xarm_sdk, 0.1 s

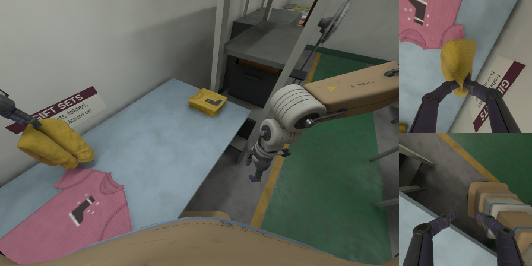R 294 -190 132, 0 0 -100, -100 0 0, 36, tips 0 -26 146, 0 26 147. L 397 590 272, 13 12 -98, 17 98 14, 0, tips 0 2 145, 0 -14 144. Base. Head 0 52. Camera 90 5 619, 61 0 -79, 0 -100 0
right.set_servo_cartesian([293.7, -189.7, 131.6, -179.8, -0.1, -89.7])
right.set_gripper_position(240)
right.move_thumb(0.0, -26.3, 146.2)
right.move_index(0.0, 25.9, 146.8)
left.set_servo_cartesian([396.7, 589.6, 271.8, 172.0, 6.0, 169.5])
left.set_gripper_position(0)
left.move_thumb(0.0, 2.2, 145.1)
left.move_index(0.0, -14.4, 144.4)
base.move(0.0, 0.0, 0.0)
head.move(0.1, 52.0)

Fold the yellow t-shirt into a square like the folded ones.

right.set_servo_cartesian([294.5, -190.3, 131.2, -179.9, 0.0, -89.7])
right.set_gripper_position(243)
right.move_thumb(0.0, -26.5, 146.2)
right.move_index(0.0, 26.2, 147.0)
left.set_servo_cartesian([397.5, 588.8, 271.8, 172.0, 5.9, 169.5])
left.move_thumb(0.0, -20.5, 130.2)
left.move_index(0.0, 18.0, 127.0)
base.move(30.2, -19.4, -2.2)
